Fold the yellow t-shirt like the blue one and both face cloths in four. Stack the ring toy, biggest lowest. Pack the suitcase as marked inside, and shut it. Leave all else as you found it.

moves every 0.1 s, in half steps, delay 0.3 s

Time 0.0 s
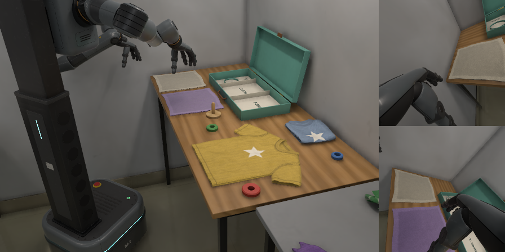C529 R484633633499600500553501585096t517487622i529606624m506607625r482607621e452556529 L415645700499600500448500415096t517513622i529394623m506393625r482393621e325630648

hold
B500500498
B500500494
B500500488
B500500482
B500500476
R499500498 B500500470
B500500465
B500500460
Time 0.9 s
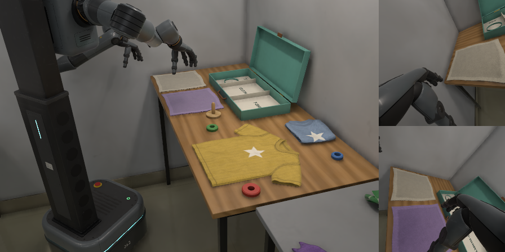C529 R485633630499600499556501583096t517487622i529606624m506607625r482607621e449556527 L417645698499600500445500416096t517513622i529394623m506393625r482393621e327630648

B500500455
L501500497 B500500450
R501500497 B500500445
B500500442
B500500438
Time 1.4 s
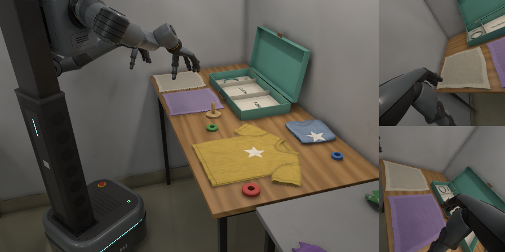C529 R486633612499600500566501575096t517487622i529606624m506607625r482607621e438556515 L429645689499600500434500425096t517513622i529394623m506393625r482393621e333630652

B500500433
B500500429
B500500426
B500500422
B500500420
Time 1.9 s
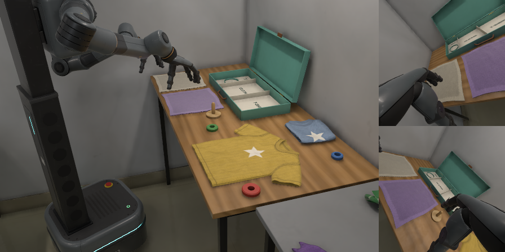C529 R484633582499600500582501558096t517487622i529606624m506607625r482607621e415556499 L446645670500600501419500441096t517513622i529394623m506393625r482393621e343630656

B500500418
B500500416
B500500415
B500500413
B500500413
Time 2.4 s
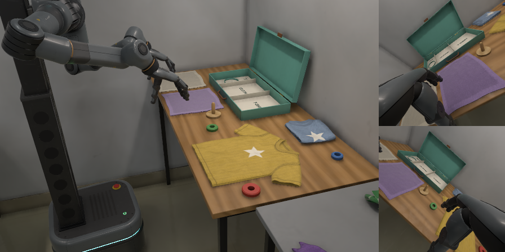C529 R472633547499600500595501532096t517487622i529606623m506607625r482607621e381556487 L460645642500600501406500467096t517513622i529394623m506393625r482393621e358630658

B500500413
R498498501 B500500413
L500500500 B500500413
B500500414
B500500416
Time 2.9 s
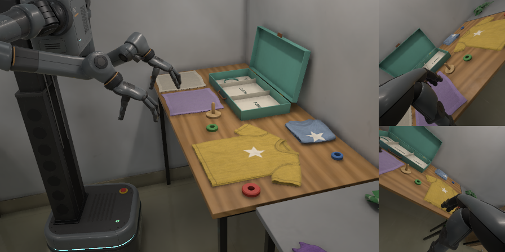C529 R447633513499600500600501500096t517487622i529606624m506607625r482607621e342556485 L466645607500600501400500499096t517513622i529394623m506393625r482393621e374630655

B500500417
B500500420
B500500422
B500500426
B500500429
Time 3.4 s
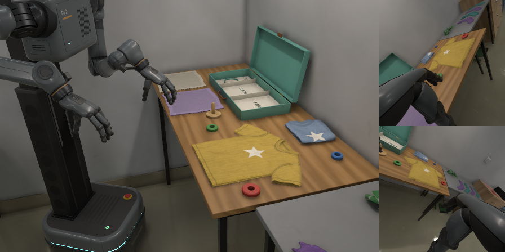C529 R413632490499600501595501469096t517487622i529606623m506607625r482607621e304556496 L461645572500600501405500530096t517513622i529394623m506393625r482393621e388630647

B500500433
B500500436
B500500441
B500500445
R502500499 B500500449
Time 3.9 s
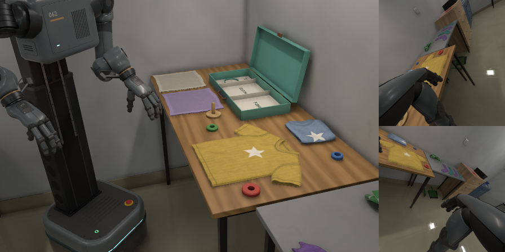C529 R378632479500600501583501444096t517487622i529606623m506607625r482607621e276556515 L447645545500600501417500555096t517513622i529394623m506393625r482393621e398630636

B500500454
L503498501 B500500459
R501500502 B500500464
B500500470
R503500501 B500500476
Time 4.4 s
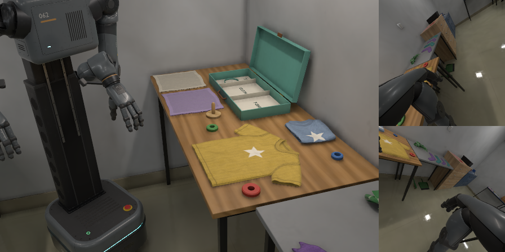C529 R352633477500600501570501429096t517487622i529606624m506607625r482607621e259556532 L433645528501600501429500571096t517513622i529394623m506393625r482393621e403630627

B500500482
R502500499 L501502502 B500500487
B500500493
B502500498
B507500501
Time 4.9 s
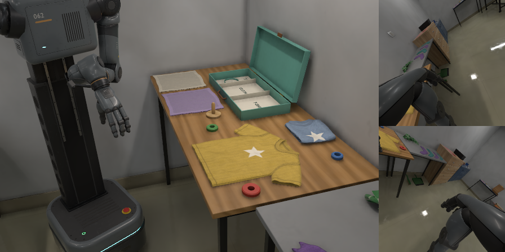C529 R339633478500600501562501421096t517487622i529606624m506607625r482607621e251556543 L424645521501600500437500578096t517513622i529394623m506393625r482393621e405630622

B516500501
B526500501
L504502494 B535500501
B542500501
B550500501
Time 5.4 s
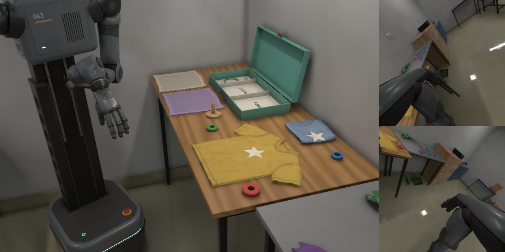C529 R339632476500600500561500421096t517487622i529606624m506607625r482607621e253556542 L425644518501600500438500579096t517513622i529394623m506393625r482393621e407630619

B556500500
B561500500
B564500500
B568500501
B570500501
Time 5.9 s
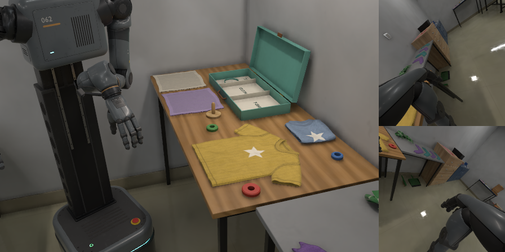C529 R354632457500600501561501421096t517487622i529606624m506607625r482607621e268556523 L440644499501600500438500579096t517513622i529394623m506393625r482393621e422630600

B571500501
B569500500
B566500500
B564500500
B559500501
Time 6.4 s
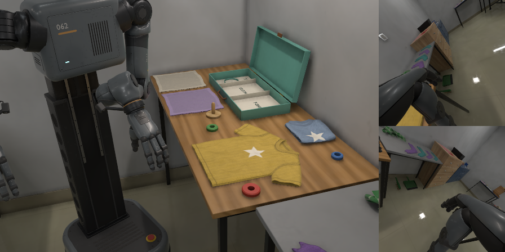C529 R377633427500600501561501421096t517487622i529606623m506607625r482607621e290556493 L463645469501600500438500578096t517513622i529394623m506393625r482393621e445630571

B553500501
R499498503 B547500500
B540500500
B531500500
B522500500
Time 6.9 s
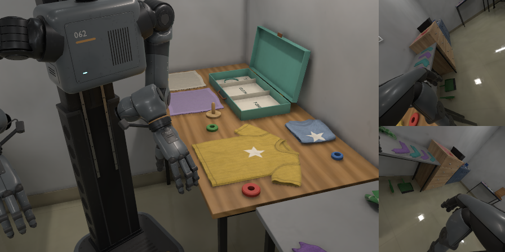C529 R398633401500600501561501421096t517487622i529606623m506607625r482607621e311556467 L484645443500600501438500578096t517513622i529394623m506393625r482393621e465630545

B513500500
B505500501
B500500507
B499500517
B499500529
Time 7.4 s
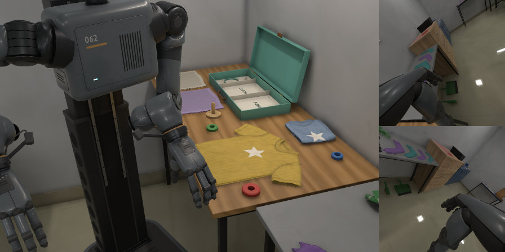C529 R408633389500600501561501421096t517487622i529606623m506607625r482607621e321556455 L494645431500600501438500578096t517513622i529394623m506393625r482393621e475630533

R504500499 L504502501 B500500539
R506500498 B500500548
B500500556
B500500563
L501498502 B500500569
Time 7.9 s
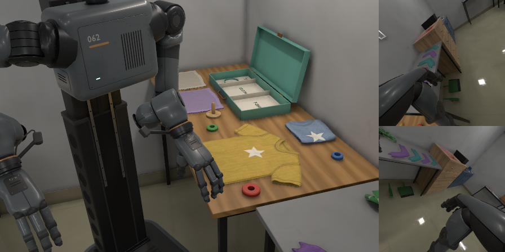C529 R417633388500600501567501426096t517487622i529606623m506607625r482607621e325556447 L499645437501600500432500573096t517513622i529394623m506393625r482393621e473630537

B500500574
R503500501 B500500579
R503500501 B500500580
B500500581
B500500582
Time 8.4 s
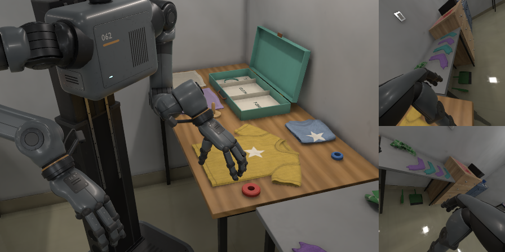C529 R449633390500600501583501444096t517487622i529606623m506607625r482607621e346556425 L517645457500600501417500555096t517513622i529394623m506393625r482393621e467630548

B500500579
B500500575
B500500570
B500500564
B500500557
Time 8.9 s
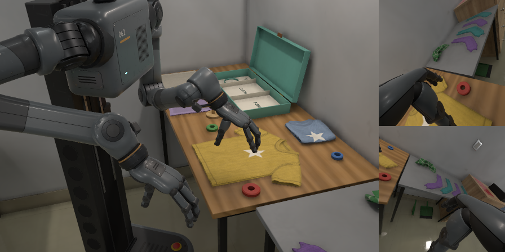C529 R486633403499600501596501471096t517487622i529606623m506607625r482607621e377556405 L531645487500600501404500528096t517513622i529394623m506393625r482393621e457630559

B500500548
R497500499 B500500539
L499500498 B500500529
B500500520
hold
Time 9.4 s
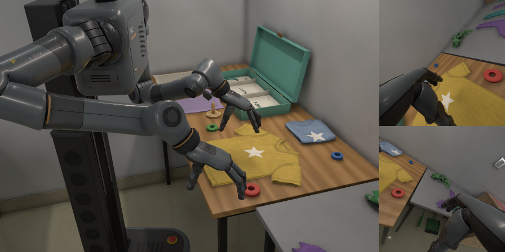C529 R511633419499600500600501494096t517487622i529606623m506607625r482607621e404556397 L535645512500600501400500505096t517513622i529394623m506393625r482393621e447630565

R497500499 L499500498
hold
hold
hold
hold
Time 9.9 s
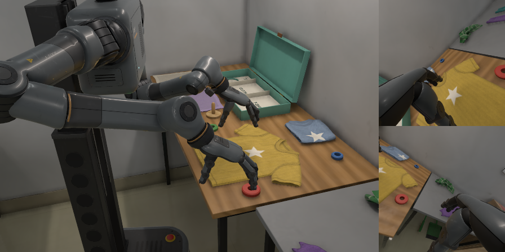C529 R517633425499600500600501500096t517487622i529606623m506607625r482607621e411556396 L536645519500600501400500499096t517513622i529394623m506393625r482393621e443630566

R520506516500494500500t500501501i500499501m500498500r500498500e523520492 L509500508500506500500t500499501i500501501m500502500r500502500e511502513
R540512531500488500500t500507502i499493501m500493500r501493500e547538484 L517500513500510500500t500493502i499507501m500507500r501507500e522502526
R554516541500484500500t500511502i499489501m500488500r501488500e565534480 L522502516500512500500t500489501i499511501m500512500r501512500e530500538
R558516546500480500500t500514501i499486500m500488500r501489500e581512479 L525502519500514500500t500486501i499514500m500512500r501512500e536498549
R561516549499480498500t500512500i499488500m500488500r501489500 L526502521500516500500t500488500i499512500m500512500r501512500e540496554
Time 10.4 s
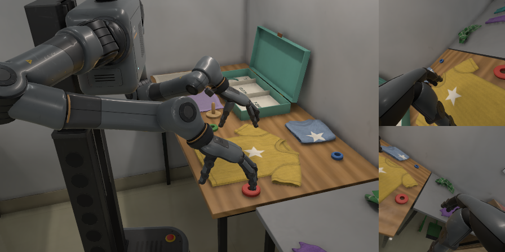C529 R517633426499600500600501502096t517488622i529605624m506607625r482606621e413558395 L536645519500600501400500501096t517512622i529395624m506393625r482394621e445630567

R559516550499480498500t500510500i499488500m500488500r501488500 L525500519500516500500t500488500i499512500m500512500r501512500e540492554
R555518551502478499500t500510500i499494500m500489500r501489500 L526500521498516501500t500494500i499506500m500511500r501511500e539490552
R549518551502476499500t500506500i500495500m500495500r500495500 L528502520498518501500t500494500i500505500m500505500r500505500e529490543
R540518554501474497500m500497500r500497500 L529502522500520500500t500499500i500501500m500499500r500503500
R527516554501474497500t500501500i500497500 L529502522500520500500t500490500i500506500m500502500
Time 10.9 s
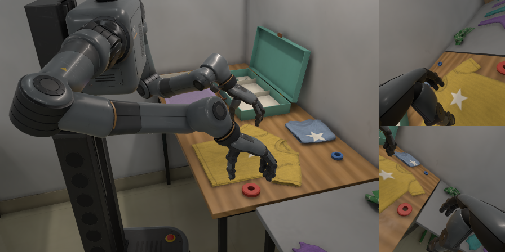C529 R533638438499600499598501519066t517505624i527586625m506588625r484588621e436561390 L543645523500600501401500514065t517494624i527414625m506412625r484412621e454630580

R509516552500472500500t500513498i499492499m500495499 L529502522500520500500t500499500i500501500
R496516550500472500500t500501500i500499500m500499500 L529502522499520498500t500493500i500504500
R488514551502470499500i500502500 L529504522500522500500t500502500i500499500m500501500
R483512550502468499500 L526504521500524500500
R483512550500468500500 L526504521497524499500i500498500
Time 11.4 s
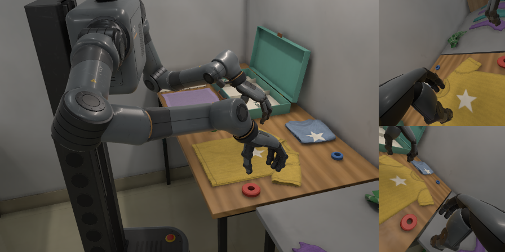C529 R542643452499600500590501543049t517514624i526579624m506581624r484582621e450570391 L551645529500600501405500532050t517486624i527420625m506418625r484419621e461627588

R482512553500466500500 L526506521498522501500
R479512556500466500500 L526504521500522500500
R479512556500466500500 L526506521500524500500
R477512556500466500500 L524506519500524500500
R475512557500466500500 L521508518500524500500
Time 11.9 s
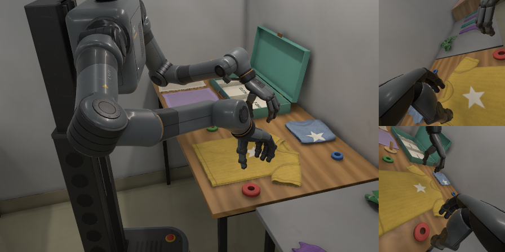C529 R538647466500600500574500568052t517513624i527581624m506581625r484582621e456574392 L558647534500600500414500552052t517487624i527419625m506419625r484419621e467624595

R473512558500466500500 L518508515500524500500
R474512560500466500500 L516508516500524500500
R474512561501468502500 L515506514497524499500
R472514560501468502500 L513508513498522501500
R470514561500468500500 L512510511500522500500
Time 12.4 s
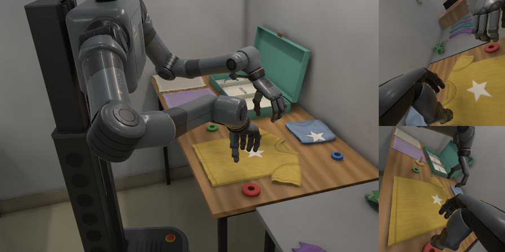C529 R532650481500600499548500588052t517513624i527581624m506581625r484582621e463580396 L564649539500600501428499570052t517487624i527419625m506419625r484419621e473619600

R468516562500470500500 L510510511500522500500
R466516562502470499500 L508512510500522500500
R464516561502472499500 L507518508500520500500
R459518560500474500500 L507522508500518500500
R459518558500474500500 L506524506500518500500
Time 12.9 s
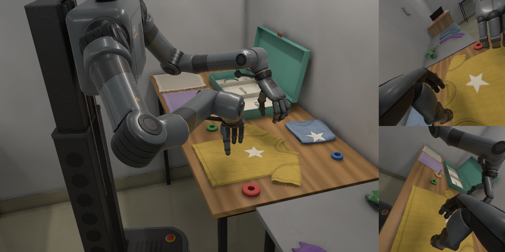C529 R524654498500600499520501598052t517513624i527581624m506581625r484582621e472588402 L568651543500600500445500584052t517487624i527419625m506419625r484419621e478615603

R458516557500474500500 L506524506500518500500
R459516554500476500500 L504524505500516500500
R460516551500478500500 L502524506500516500500
R462514549500480500500 L503520503500514500500
R464512544500482500500 L503518503500512500500
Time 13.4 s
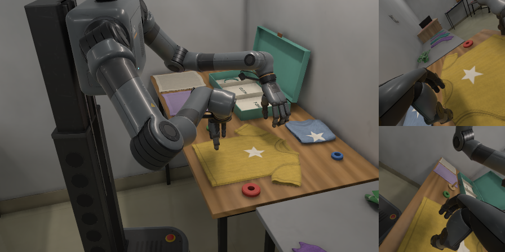C529 R513659514500600500494500600052t517513624i527581624m506581625r484582621e479597411 L570657545500600500461500592052t517487624i527419625m506419625r484419621e482613603

R469512538501484502500 L501518502500512500500
R482506523
R494502508 L500502500
R498500501500500500500
hold
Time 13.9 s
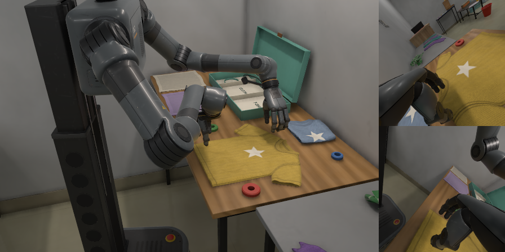C529 R504663527500600500476500597052t517513624i527581624m506581625r484582621e484603421 L571662546500600500473500596052t517487624i527419625m506419625r484419621e485611602

R499502498 L500502500
R499512496 L499514498
R497526492 L496526495500502500500
R497534491 L496534493
R496538489 L497538492
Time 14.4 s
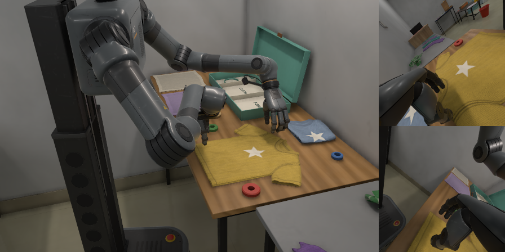C529 R503663528500600500475500597052t517513624i527581624m506581625r484582621e485603421 L571663546500600500474500597052t517487624i527419625m506419625r484419621e485611602

R497536491 L497536492
R496530493501500497500 L498530494
R498518494 L497518497
hold
hold
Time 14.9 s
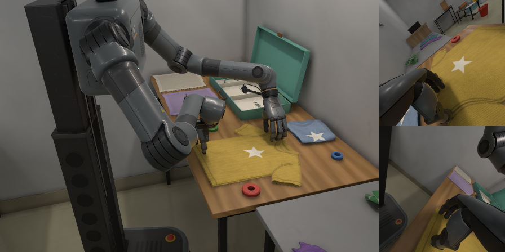C529 R502672525500600500475500597052t517513624i527581624m506581625r484582621e481605421 L570673544500600500475500597052t517487624i527419625m506419625r484419621e485613598

hold
R500502500 L500504500
R500506500 L500506500
L500506500
Lt499500500
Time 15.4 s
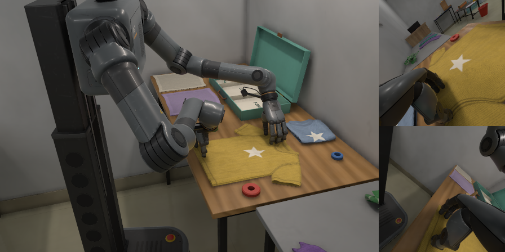C529 R502674525501600500475500597052t517513624i527581624m506581625r484582621e481605421 L570674544500600500475500597052t517487624i527419625m506419625r484419621e485613598

R500502500
Lm500499500
Rt500503500i500497501m500497500r500497500 Lt500497500i500503500m500502500r500503500
Rt500505500i500495500m500495500r500495500 Lt500495500i500505500m500505500r500505500
Rm500495500r500495500 Lr500505500
Rt500505500i499495500m500495500r500495500 Lt500495500i500505500m500505500r500505500
Rt500504500i500495500m500495500r500495500 Lt500495500i500505500m500505500r500505500
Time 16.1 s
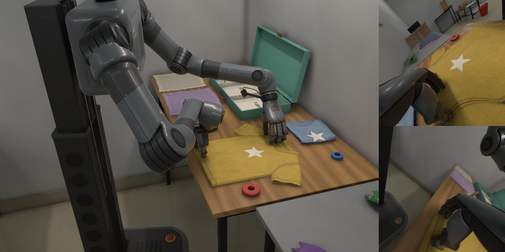C529 R502675525501600500475500597050t517513624i527580625m506580625r484580621e481606421 L570674544500600500475500597051t517487624i527421625m506420624r484420621e485613598

Rt500504500i500495500m500495500r500495500 Li500505500m500505500r500505500
Rt500505500i500495500m500495500r500495500 Lt500495500i500505500m500505500r500505500
Rt500505500i500495500m500495500r500495500 Lt500495500i500505500m500505500r500505500
Rt500505500i500495500m500495500r500495500 Lt500494500i500505500m500505500r500505500
Rt500506500i500495500m500495500r500494500 Lt500494500i500505500m500505500r500505500
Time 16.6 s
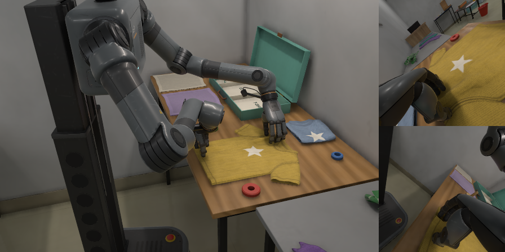C529 R501675525501600500475500597037t517519624i526572625m506572625r485572621e481606421 L570674544500600500475500597039t517483624i526428625m506428624r485428621e485613598

Rt500506500i500495500m500495500r500495500 Lt500494500i500505500m500505500r500505500
Rt500506500i500495500m500495500r500494500 Lt500493500i500505500m500505500r500505500
Rt500506500i499495500m500495500r500494500 Lt501493499i500505500m500505500r500505500
Rt501507500i499495500m500495500r501494500 Lt501493499i499505500m500505500r500505500
Rt501507500i499494500m500495500r501494500 Lt501493500i499506500m500505500r500505500
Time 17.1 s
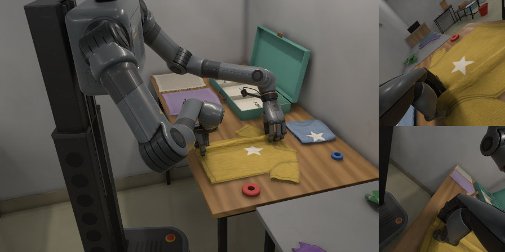C529 R501674525501600500475500597022t516526624i525565625m506564625r486564621e481606421 L570674544500600500475500597026t516478624i525435625m506435624r486436621e485613598

Rt500507500i499494500m500495500r501494500 Lt500495500i499506500m500505500r500505500
Rt500507500i499494500m500494500r501494500 Lt500495500i499506500m500505500r500506500
Rt500508499i499494499m500494499r501494499 Lt500494500i499506500m500505500r501506500
Rt501508499i499493499m500494499r501494499 Lt500494500i499507500m500505500r501506500
Rt501509499i499494499m500494500 Lt500494500i499507499m500505500r501506500
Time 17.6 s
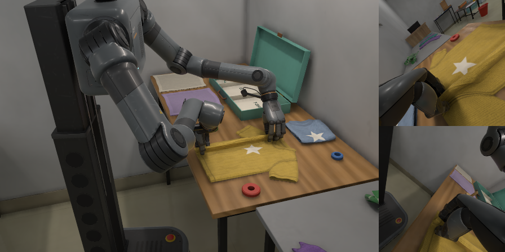C529 R502674525501600500475500597006t516534624i524557625m506557625r487554621e481606421 L570674543500600500475500597010t517470624i524443625m506443625r487444621e485613598

Rt501504499i499494499 Lt500493500m500506500
Rt502513496i499493498m500497498r500499500 Lt500496499m500501499
Rt504529489i499484494m500492495 Lt502481493i499513495m500506497
Rt506541480i498478489m500489493 Lt504467485i498521490m500510494
Rt507544477i498476488m500487493 Lt506458478i498526487m500514493
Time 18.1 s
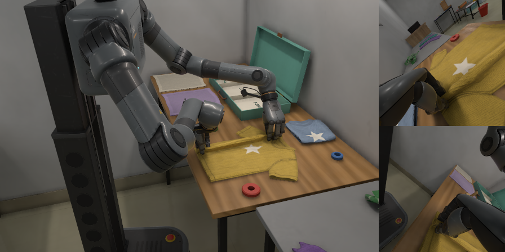C529 R501674525501600500475500597000t516536625i524552625m506551626r487548621e481606421 L570674543500600500475500597001t517466625i524448625m506448626r487452621e485613598

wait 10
L501506502
hold
hold
hold
hold
hold
hold
hold
hold
R503490501 L501492502
R503476503 L501480504
R501464504 L501466504
